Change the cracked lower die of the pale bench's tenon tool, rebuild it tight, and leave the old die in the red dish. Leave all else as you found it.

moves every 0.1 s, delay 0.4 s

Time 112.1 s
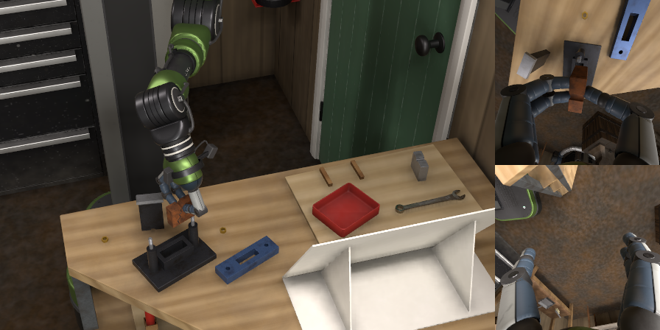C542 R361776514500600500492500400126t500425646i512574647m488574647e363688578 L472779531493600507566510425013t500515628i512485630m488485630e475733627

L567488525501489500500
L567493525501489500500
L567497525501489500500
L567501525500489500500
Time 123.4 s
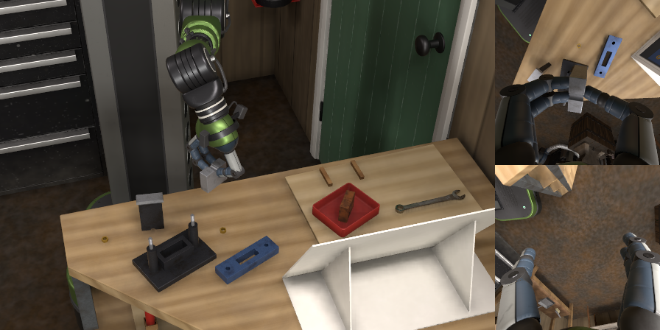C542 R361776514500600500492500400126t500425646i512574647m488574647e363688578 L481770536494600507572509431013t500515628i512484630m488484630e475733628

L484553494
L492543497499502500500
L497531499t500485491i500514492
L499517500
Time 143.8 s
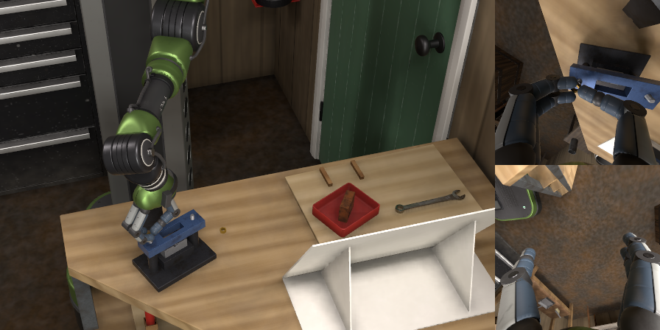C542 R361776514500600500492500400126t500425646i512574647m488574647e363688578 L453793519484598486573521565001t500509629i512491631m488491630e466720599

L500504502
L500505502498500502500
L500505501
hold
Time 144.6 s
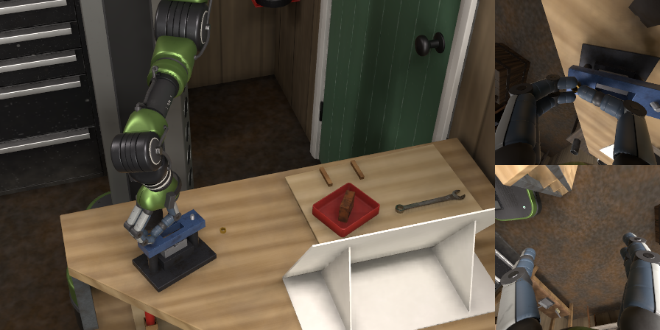C542 R361776514500600500492500400126t500425646i512574647m488574647e363688578 L453796519480596481572528564000t500509628i512492631m488491630e468722602

hold
L500499501502500498500
L500499501504500496500i500498500
L500500501507500492500
L500500501509500490500
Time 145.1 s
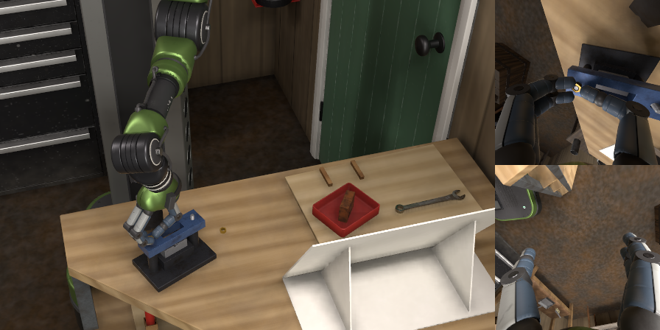C542 R361776514500600500492500400126t500425646i512574647m488574647e363688578 L453796519480596481572528564011t500515629i512487631m488487630e468722602

L500500501510500488500
L500499501510500488500
L500499501508500490500
L500498502506500493500
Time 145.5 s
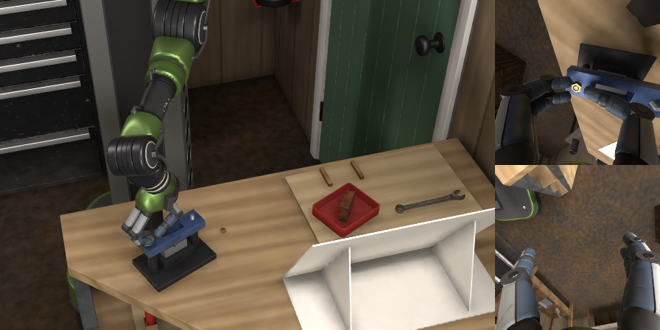C542 R361776514500600500492500400126t500425646i512574647m488574647e363688578 L453796519485598487573520565015t500517629i512484631m488485630e465718597

L500498502
hold
hold
hold
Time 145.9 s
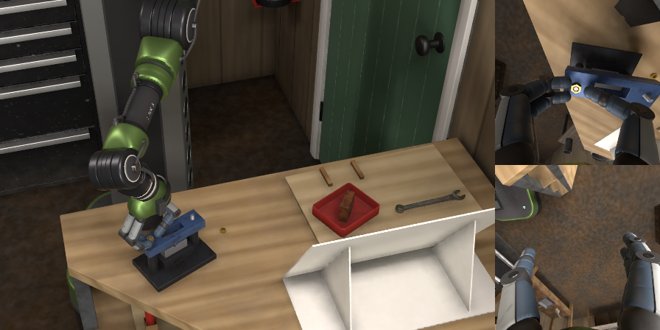C542 R361776514500600500492500400126t500425646i512574647m488574647e363688578 L453797519498600497575503567016t500517629i512484631m488484630e461710588

L501499502
hold
hold
hold
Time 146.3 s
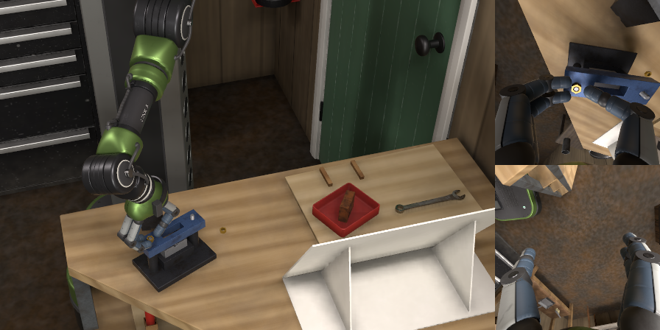C542 R361776514500600500492500400126t500425646i512574647m488574647e363688578 L453797519500600499575501567016t500517629i512484631m488484630e460708586

L501498503
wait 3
Lt500496500i500504500m500504500
L500499502t500495500i500505500
Lt500495500i500505500m500505500
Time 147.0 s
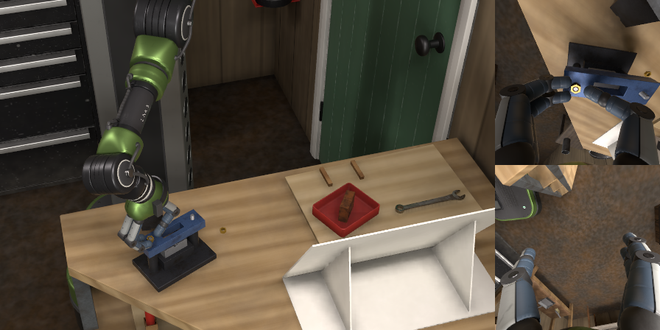C542 R361776514500600500492500400126t500425646i512574647m488574647e363688578 L453796519500600499575501567016t500517629i512484631m488484630e461709587

Lt500495500i500505500m500505500
L500500502t500495500i500505500m500505500
L501501502t500501500i500505500m500505500
Lt500501500i500505500m500501500
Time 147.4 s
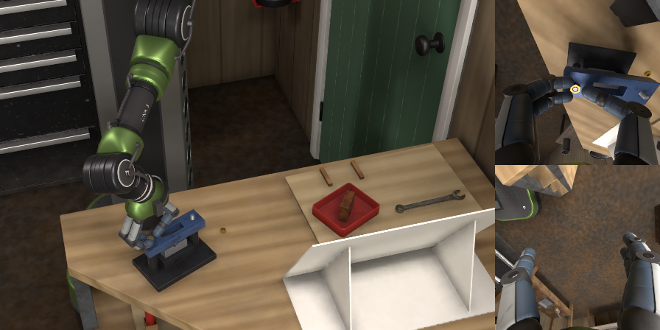C542 R361776514500600500492500400126t500425646i512574647m488574647e363688578 L453797519500600499575501567007t500513629i512488631m488488630e461709587

L501502503500503500500t500497498i500501499m500501499
L501501502500520500500t500494497i500501498m500502498
L501501502500541500500t500492496i500503497m500503498
L501500501500556499500t500494497
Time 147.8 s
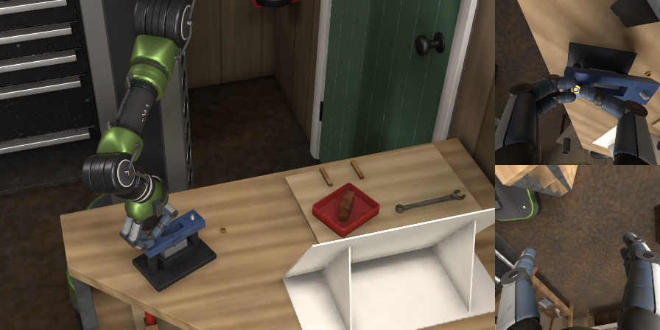C542 R361776514500600500492500400126t500425646i512574647m488574647e363688578 L453797519500600499575501567003t500512630i512492631m488492631e460708586

L501500501500563499500
L501500501500565499500
L500500501500566499500
L500500501499566499500
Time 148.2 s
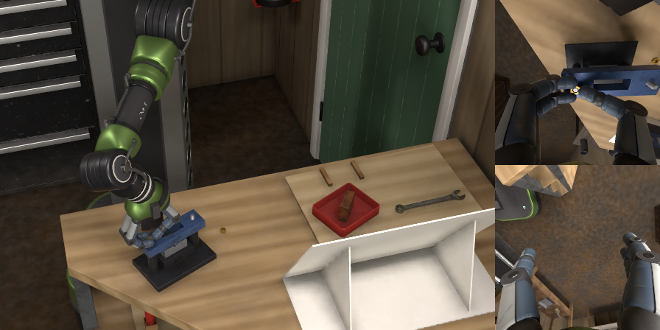C542 R361776514500600500492500400126t500425646i512574647m488574647e363688578 L454797519499600499593501536001t500510629i512492630m488492630e460714593

L500500501499566499500
L499500501499566499500
L499500501499566499500
L499500502498565499500
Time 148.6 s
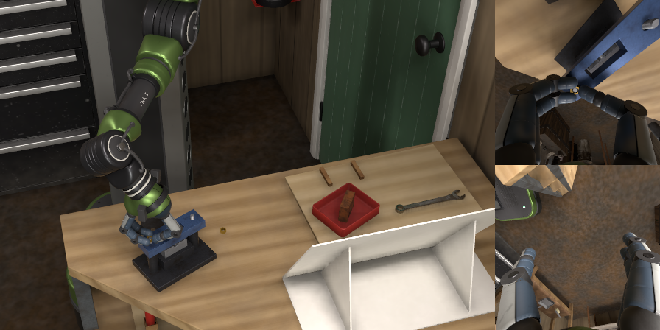C542 R361776514500600500492500400126t500425646i512574647m488574647e363688578 L454797519499600500592501462001t500510629i512492630m488492630e463724607

L499500502498561500500t500496499i500503499
L499498502498544500500t500499500i500501500m500501500
L500497502498523500500t500501500i500499500m500499500
L501497502499492500500t500502500i500498500m500498500
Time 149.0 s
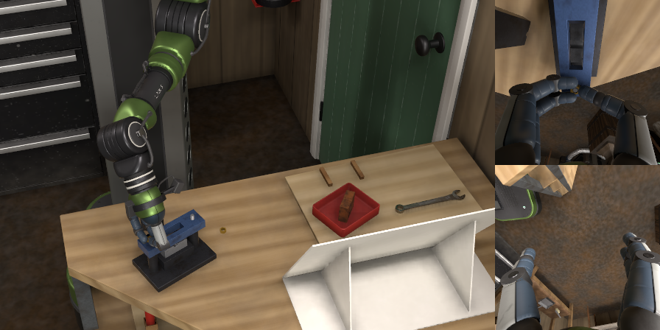C542 R361776514500600500492500400126t500425646i512574647m488574647e363688578 L453797518500600501540501408001t500510629i512492630m488492630e468729617

L501497502500466500500t500503499i500497499m500496499
L501498502500448501500t500504499i500496499m500495499
L501499501499439500500t500505500i500495500m500494500
L502499501499436500500
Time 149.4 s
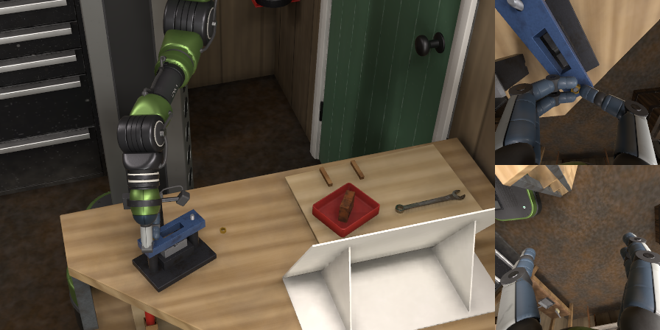C542 R361776514500600500492500400126t500425646i512574647m488574647e363688578 L453797518500600500508500400004t500512629i512490631m488491631e470731621

L501498500499435499500t500501501i500497501
L501498501500435499500
L501498502500436499500
L501498502500436500500
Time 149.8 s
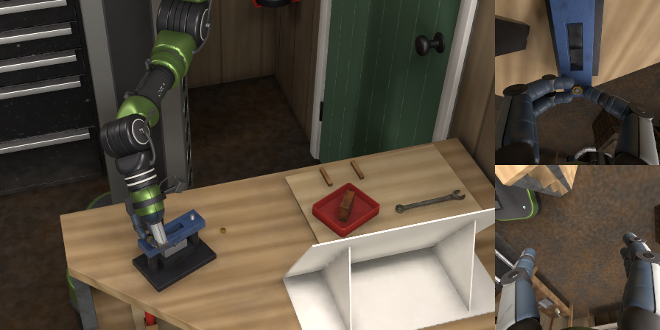C542 R361776514500600500492500400126t500425646i512574647m488574647e363688578 L453797519499600500566501425014t500517629i512486630m488485630e466728615

L501498503500436500500t500497500i500503500m500502500
L501498503501435500500t500495500i500505500m500505500
L501498503501437500500t500495500i500505500
L500498503501453500500t500495500i500505500m500505500
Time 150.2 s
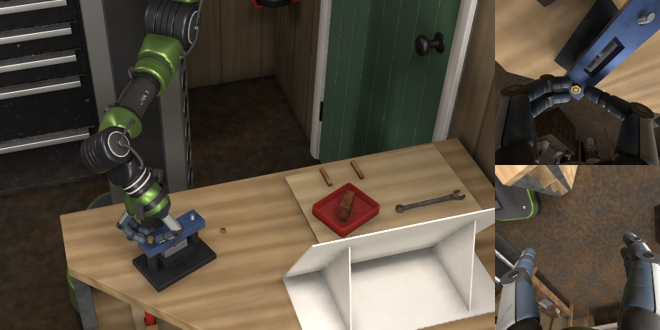C542 R361776514500600500492500400126t500425646i512574647m488574647e363688578 L453797519499600499600500491015t500517630i512484631m488484630e462721602

L501498503501473500500t500495500i500505500m500505500
L500500503t500500499i500505500
L500501502t500499499i500503499m500501500
Lt500496498i500502498m500501499
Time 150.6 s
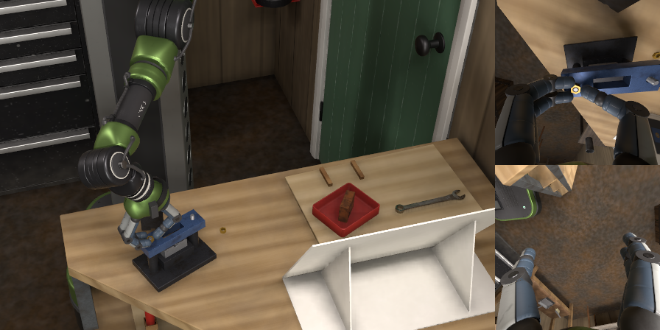C542 R361776514500600500492500400126t500425646i512574647m488574647e363688578 L453797519500600499581501558005t500512630i512489631m488489630e460711589

L501501502500502500500t500494497i500502498m500502498
L501501502500519500500t500493497i500503498m500504498
L501501501500542500500t500494497i500504498
L500500500500560500500m500504498
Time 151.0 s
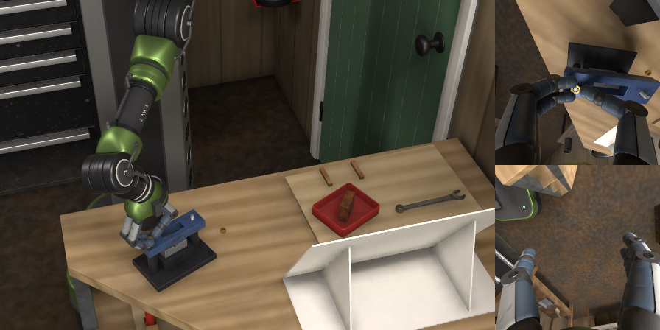C542 R361776514500600500492500400126t500425646i512574647m488574647e363688578 L453797519500600499576500566002t500511630i512492631m488490631e460709587

L500500500500569500500
L500500500500572499500
L500500500499573498500
L499500501499573498500
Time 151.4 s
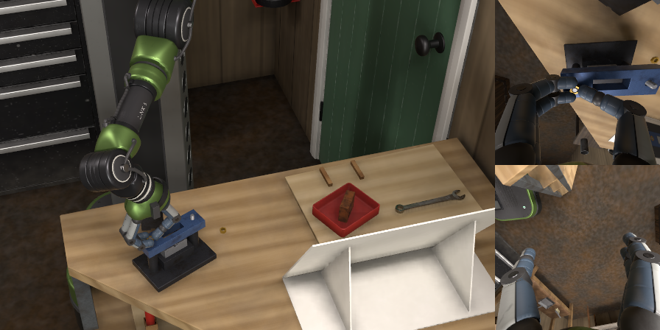C542 R361776514500600500492500400126t500425646i512574647m488574647e363688578 L454797519499600499594501534001t500509629i512491630m488491630e460714593

L499499501499573499500
L499499501499572499500
L499499501498570499500t500495498
L499498502497553499500t500498499i500501499m500501499
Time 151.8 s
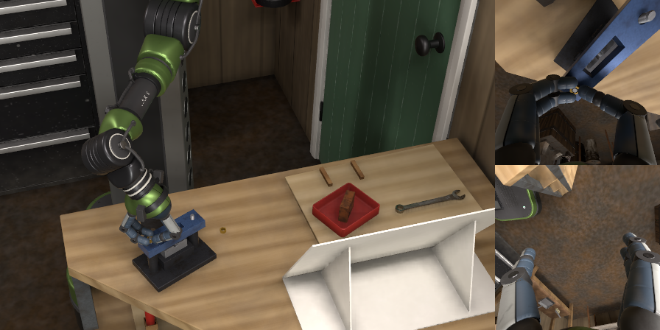C542 R361776514500600500492500400126t500425646i512574647m488574647e363688578 L454797518499600500588501453001t500509629i512492630m488492630e464725608

L500497502497531500500t500501500i500499500m500499500
L500496502t500502500i500498500m500498500
Lt500503500i500497500m500497500
Lt500503500i500496500m500496500
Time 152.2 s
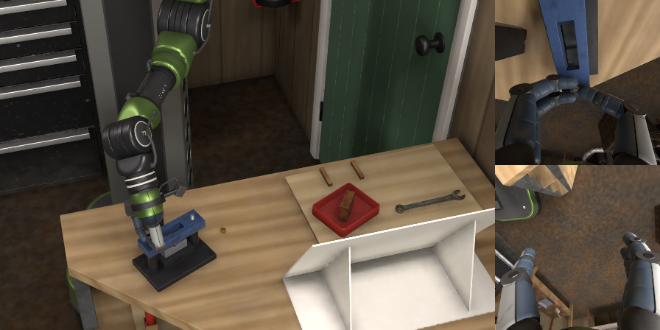C542 R361776514500600500492500400126t500425646i512574647m488574647e363688578 L453797518500600501530501405001t500510629i512492630m488492630e469730618

Lt500505500i500494500m500494500
Lm500496500
hold
Li500499500m500499500
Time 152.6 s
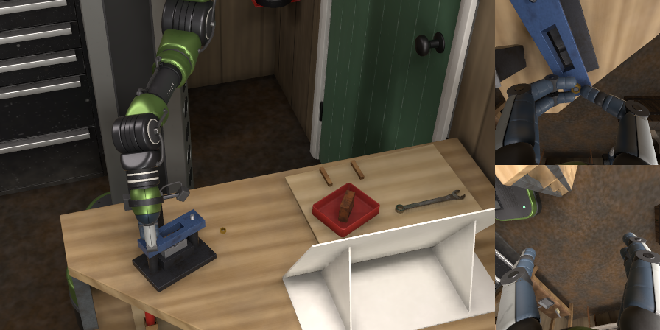C542 R361776514500600500492500400126t500425646i512574647m488574647e363688578 L453796518500600499519499402007t500513630i512488631m488489630e470731620

hold
L500499500
hold
hold
hold
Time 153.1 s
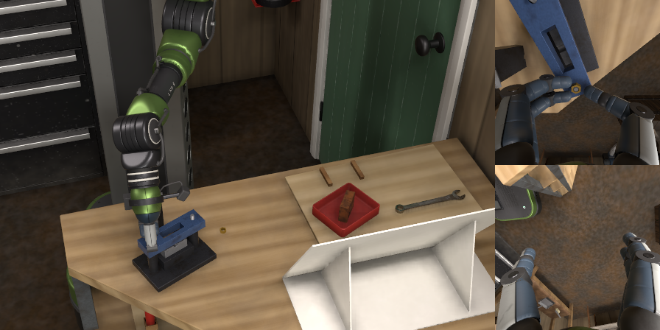C542 R361776514500600500492500400126t500425646i512574647m488574647e363688578 L453796518500600499519499402016t500517630i512484631m488484631e470731620

L500500501500480500500
L500500501501460500500
L501499501500445500500
L501499501500440500500
L501498501499439499500
L501498501500438499500
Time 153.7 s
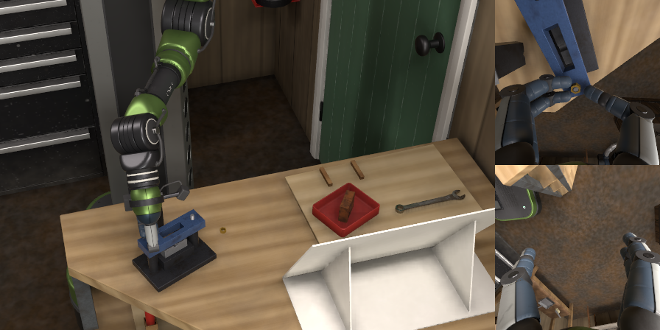C542 R361776514500600500492500400126t500425646i512574647m488574647e363688578 L453797518499600500537500407016t500517630i512484631m488484631e469730618

L501498502500438499500
L501498502500438500500
L501498503500439500500
L501498503501439500500t500495500i500504500m500504500
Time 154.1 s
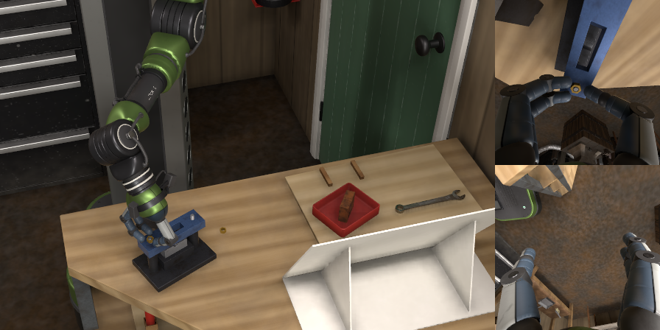C542 R361776514500600500492500400126t500425646i512574647m488574647e363688578 L453797518499600499588500453016t500517630i512484631m488484631e464725609

L501499503501439500500i500505500m500505500
L501498503501442500500t500495500i500505500m500505500
L501498503501459500500t500499500i500505500m500505500
L501498503501478500500i500505500m500505500
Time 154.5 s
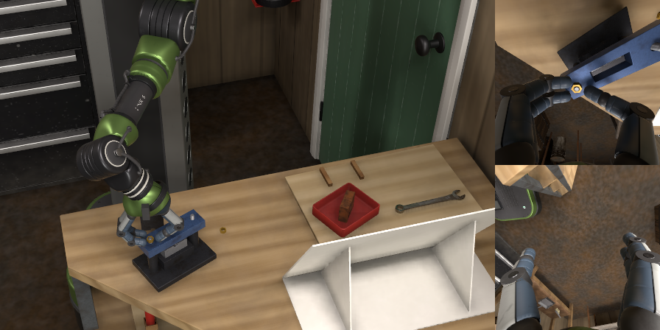C542 R361776514500600500492500400126t500425646i512574647m488574647e363688578 L453797519499600498597501523014t500516630i512485631m488485631e460716596

L500500503i500501500m500505500
L500501502t500499499m500500499
Lt500495497i500503498m500501498
L501500502500504500500t500492495i500505497m500503497
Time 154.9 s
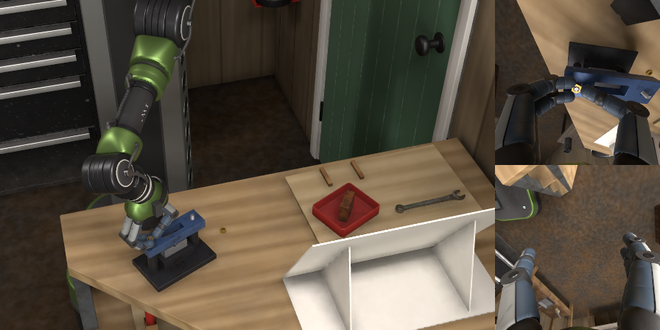C542 R361776514500600500492500400126t500425646i512574647m488574647e363688578 L453797519500600499572500569005t500513630i512490631m488491631e460708586

L501500502500523500500i500505497m500504498
L501499501500546500500t500493496i500505497m500505498
L500499500500562500500t500492496i500506497m500505498
L500499500499569499500t500491495i500507497
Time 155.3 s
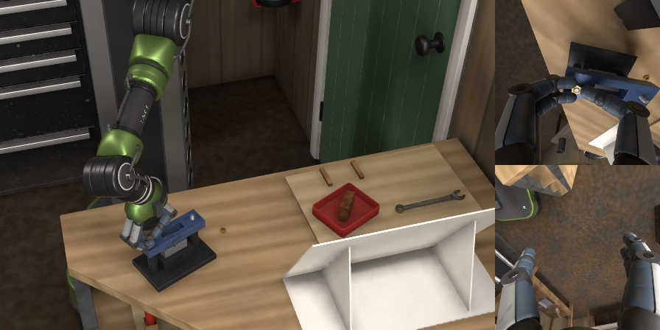C542 R361776514500600500492500400126t500425646i512574647m488574647e363688578 L453797519500600500572500570002t500511629i512492630m488492629e460707584

L500499500499571499500
L500499500499572499500
L500499500499573499500
L499499500499573499500
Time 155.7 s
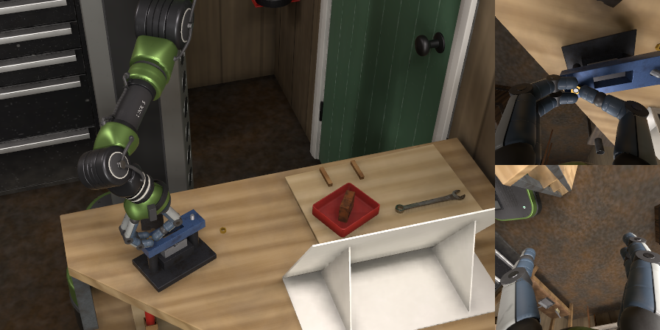C542 R361776514500600500492500400126t500425646i512574647m488574647e363688578 L453797519499600500599501517000t500510628i512492630m488494629e460717596

L499499500499573499500
L499499500498568499500t500495497i500505497
L500499501498548499500t500500501i500502498m500501499
L500497501498522499500t500503502i500500499m500499500
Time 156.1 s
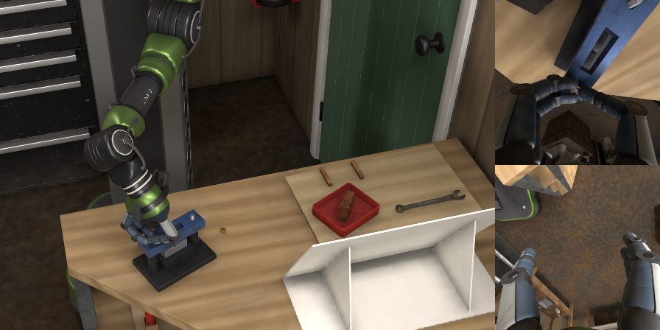C542 R361776514500600500492500400126t500425646i512574647m488574647e363688577 L453797518499600501578501438000t500509627i512492630m488494629e465726611

L501497501499488500500t500504502i500498499m500497500
L501498501499460501500t500506502i500497499m500495501
L501498502500441501500t500506501i500496499m500494501
L501498502500432500500t500506501i500494499m500491501
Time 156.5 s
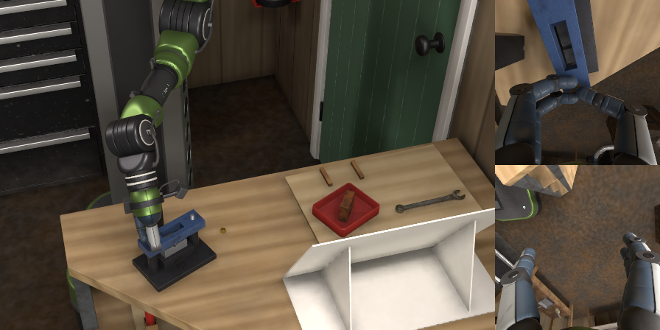C542 R361776514500600500492500400126t500425646i512574647m488574647e363688578 L453797518500600500529500404000t500508626i512491632m488495629e469730619

L502498501500429499500t500503501i500495500m500493501
L501498501500428499500t500502501i500497500m500496501
L501498502500428499500t500501501
L501498503501428499500t500498501i500503500m500503500
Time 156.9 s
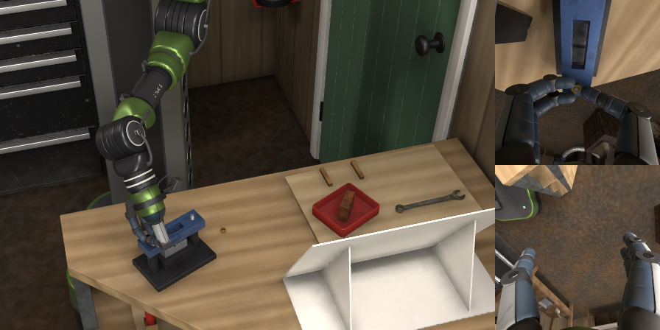C542 R361776514500600500492500400126t500425646i512574647m488574647e363688578 L453797519499600500576501435010t500515628i512486630m488488630e465727612

L501498503501429500500t500496500i500505500m500505500
L501497503501431500500t500495500
L501497504501450500500t500495500i500505500m500505500
L501497504502472500500t500501500i500505500m500505500
